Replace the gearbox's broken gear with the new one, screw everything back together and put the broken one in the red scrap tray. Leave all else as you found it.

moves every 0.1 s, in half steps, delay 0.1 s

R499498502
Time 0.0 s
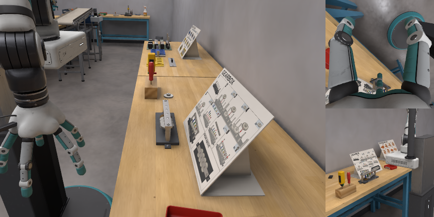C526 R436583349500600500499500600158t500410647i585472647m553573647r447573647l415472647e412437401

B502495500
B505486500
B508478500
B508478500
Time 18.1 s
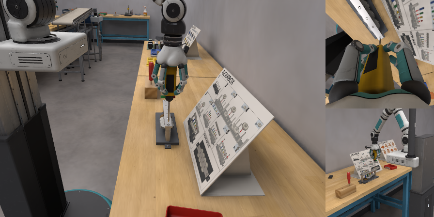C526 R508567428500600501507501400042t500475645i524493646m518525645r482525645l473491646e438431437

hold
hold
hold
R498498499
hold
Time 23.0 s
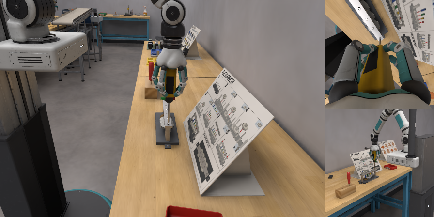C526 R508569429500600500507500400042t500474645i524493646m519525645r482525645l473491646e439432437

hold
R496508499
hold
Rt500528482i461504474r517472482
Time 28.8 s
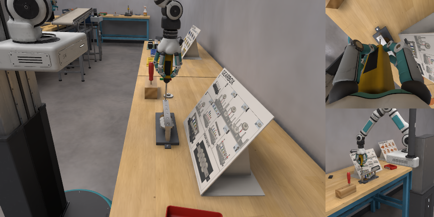C526 R506570483498600502507502400042t500474645i524492646m519524645r482525645l473491646e441434459

hold
hold
hold
Rt501529481m485473484r514474485
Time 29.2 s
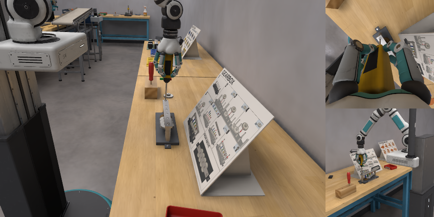C526 R506570483498600502507502400042t500474645i524492646m519524645r482525645l473491646e440434459

R495510496
hold
hold
R497510498
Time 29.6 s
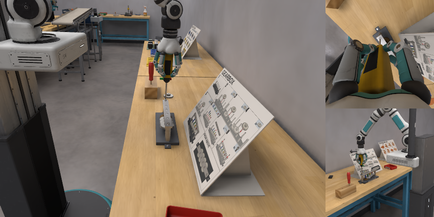C526 R506569483498600502507502400042t500474645i524492646m519525645r482525645l473491646e440434459

hold
R497510498
hold
hold
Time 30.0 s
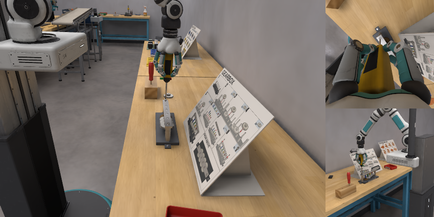C526 R506569483498600502507502400042t500474645i524492646m519524645r482525645l473491646e440434459

hold
R495508496
hold
R497510498
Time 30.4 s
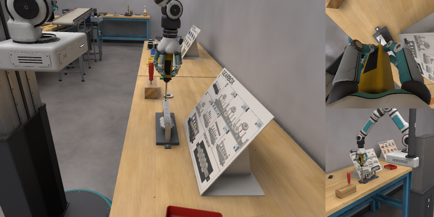C526 R506569483498600502507502400042t500474645i524492646m519524645r482525645l473491646e440434459

Rt501529481i461502474r513474486l541508469
hold
hold
R497492498
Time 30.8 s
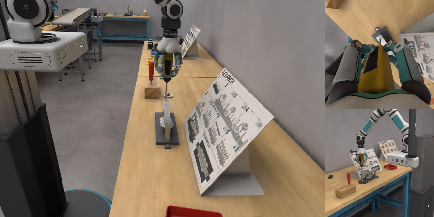C526 R506569483498600502507502400042t500474645i524492646m519524645r482525645l473491646e440434459

R497474500
R499458520
R499452543
R501468572
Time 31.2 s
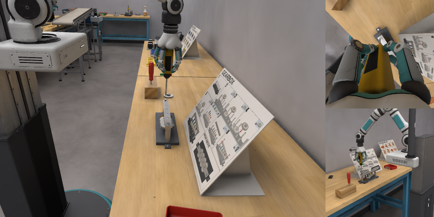C526 R506564486498600502507502400042t500474645i524492646m519525646r482525646l473491646e438432459

R502488597
R505500609
R505500609
R504502608503500500500
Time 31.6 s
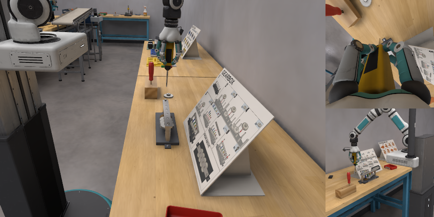C526 R507562507497600501507502400042t500474645i524492646m519525646r482525646l473491646e438435467

R501502608
R496502607
R489502607
R479502606
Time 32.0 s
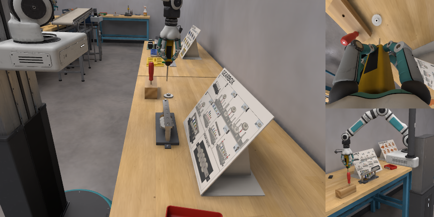C526 R508563531497600502507502400042t500474645i524492646m519525646r482525646l473491646e441441478

R469502603
R451500594
R434502586502500497500
R422506576
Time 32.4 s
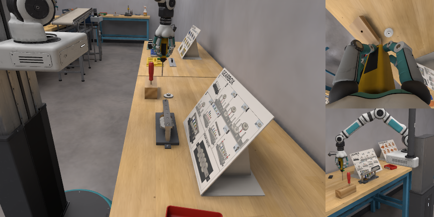C526 R500564553498600502507502400042t500474645i524492646m519525646r482525646l473491646e440448489

R419512563
R437522544
R460528527
R481520511
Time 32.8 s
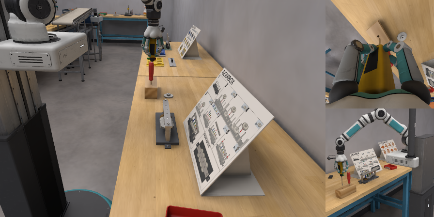C526 R484570567499600502507502400042t500474645i524492646m519525646r482525646l473491646e434450497

hold
hold
hold
hold
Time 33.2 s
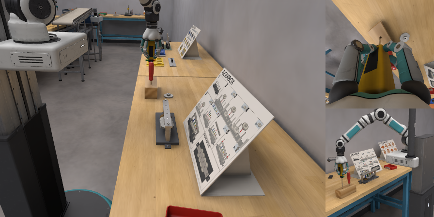C526 R484571567499600503507503400042t500474645i524492646m519525646r482525646l473491646e433450498

hold
R500506497
R501514498497500500500
R501518498
R498520499
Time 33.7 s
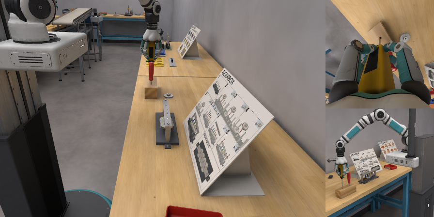C526 R484573567498600502507502400042t500474645i524492646m519525646r482525646l473491646e434452498

R498532496
R497542498t501529481m485474484r512474486
R497550498
R498548499
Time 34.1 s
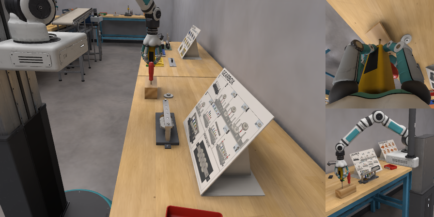C526 R484580567498600501507501400042t500474645i524492646m519525646r482525646l473491646e436456501

R497536498
R497522498501500498500
R497508498
hold
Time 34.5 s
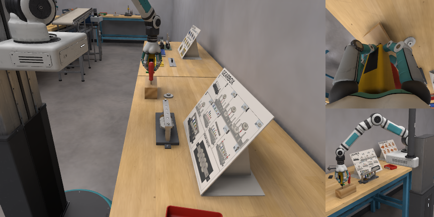C526 R484589567499600501507501400042t500474645i524492646m519525646r482525646l473491646e438460503

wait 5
Rt501516492i478503490m492486494r506486495l524505488
Rt500501500i499500500m500499500r500499500l501500500
Rt500499500i500499500m501500500r499500500l500499500
Ri500499500
Rt500500499i500499499m500500499r500500499l500500499
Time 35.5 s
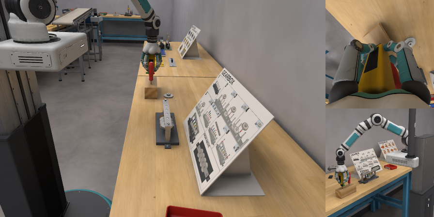C526 R484590567499600502507502400047t500472646i526492647m520526646r481526646l471490647e438461503

Rt500500499m500500499
Rt500497499i503498499m502503499r498503499l498499499
Rl497499500
Rm502502500
Rt500498501i503499500m500501501r499501501l499500500
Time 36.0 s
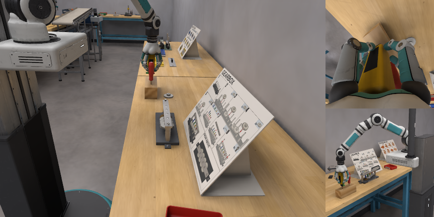C526 R484590567499600502507502400052t500469645i529490646m522528645r479529645l468489646e438460503

Rt500498501i504499500r500500501l499500500
Rt500497501m499499501r501499501
hold
Rm499499500
hold
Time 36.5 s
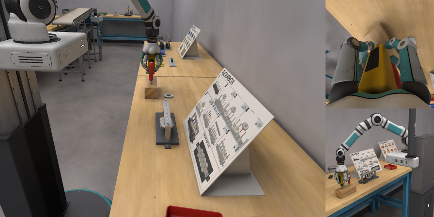C526 R484590567499600502507502400054t500466646i533489646m521528647r480528646l467489646e438460503

Rt500497501i505499502m501502501r498502501l495499502
Rt500484505i521494505m509513504r491513504l479494505
Rt500464505i548485501m520528504r479528504l452485501
Rt500455501i566478487m525535501r475534501l434479487
Rt500464496m523532496r477532496l448483484
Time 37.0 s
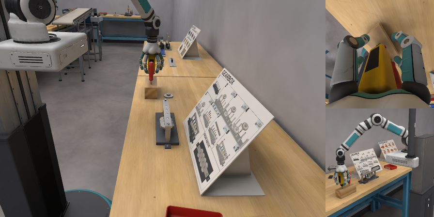C526 R484590567499600502507502400101t500440652i564479651m534546651r466547651l435479651e438460503

Rt500478495m515520495r485520495
Rt500489497i513496491l487496491
Rt500495498i511497491l490496492
Rt500499499
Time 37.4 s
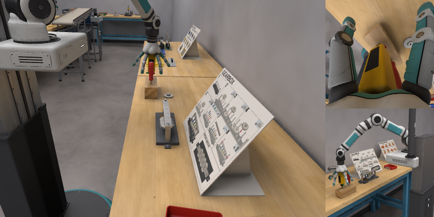C526 R484590567499600502507502400158t500409647i606465635m552572647r448572647l394466635e438460503

R498482496500498500500t500505500m498498500r502497500
R498454496500494500500t500509500m496494500r504494500
R498426496500490500500t500511500m494492500r506492500
R498410493500484500500t500511500m494492500r506492500
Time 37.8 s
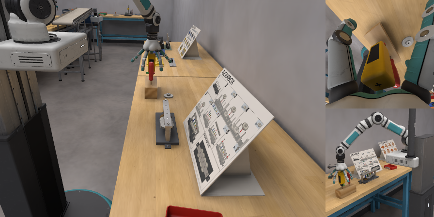C526 R484583567499600502510502401152t500416647i613464629m550568647r450568647l387463629e437458502

R501402486500478500500t500508500m494492500r506492500
R503402474500474500500t500506500m494492500r506492500
R507418459500474500500t500505500m493491500r507491500
R510446439500474500500t500506500m493491500r507491500
